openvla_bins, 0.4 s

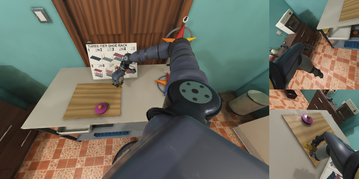R -124 -39 725, 0 60 80, -86 40 -31, 19, tips 15 29 124, 24 63 125, 6 63 125, -10 41 57, -21 40 52. L -464 409 235, 0 61 79, 76 52 -40, 96, tips 15 12 123, 21 -106 124, 4 -106 125, -13 -107 122, -28 -104 102. Base. Head -49 52. Camera 625, 0 -61 -79

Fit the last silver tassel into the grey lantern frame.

170 132 121 127 94 83 12 128 128 128 128 128 128 128 128 128 127 129 127 128 128 128 128 128 128 128 128 128 255 128 128 128 128 128 128 128 128 128 128 128 128 128 128 128 128 128 128 128 128
